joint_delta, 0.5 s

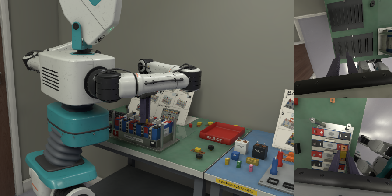R joints 92 19 -88 108 -87 92 -18, 373 -23 948, 0 0 -100, -95 -30 0, 21. L joints 123 95 -100 122 -80 110 47, 300 431 1027, 0 0 -100, 30 -95 0, 22. Torso joints 359. Base. Camera -478 -1123 1399, 60 76 -24, 79 -61 3

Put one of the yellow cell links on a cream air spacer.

R493500494501491494500511 B500500500
